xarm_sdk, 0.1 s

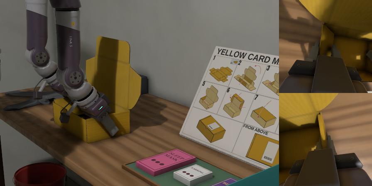R 478 -68 28, 56 -2 -82, 0 -100 3, 14. L 476 148 55, 58 -4 -81, -2 -100 3, 43. Base. Camera -161 -1139 475, 55 79 -26, 82 -57 -1
right.set_servo_cartesian([477.9, -68.2, 27.5, 178.2, -34.4, 1.0])
right.set_gripper_position(127)
left.set_servo_cartesian([476.0, 148.0, 55.3, 177.7, -35.5, 0.2])
left.set_gripper_position(386)
base.move(0.0, 0.0, 0.0)

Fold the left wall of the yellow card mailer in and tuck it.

right.set_servo_cartesian([478.3, -68.8, 21.4, 177.3, -36.6, 1.3])
right.set_gripper_position(104)
left.set_servo_cartesian([475.4, 156.4, 42.2, 180.3, -35.4, 0.1])
left.set_gripper_position(254)
